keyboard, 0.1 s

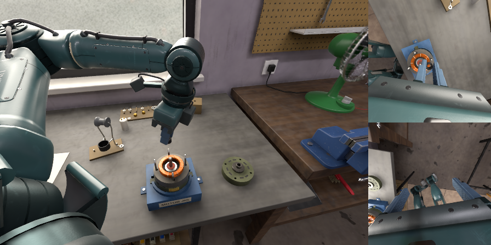R 395 241 37, 0 100 0, 57 0 -82, 110. L -45 291 317, -23 97 10, 36 -1 93, 17. Base. Camera 474, 0 61 79, 100 0 0

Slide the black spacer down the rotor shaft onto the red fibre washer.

L> d3 f1 s8 q1 x17
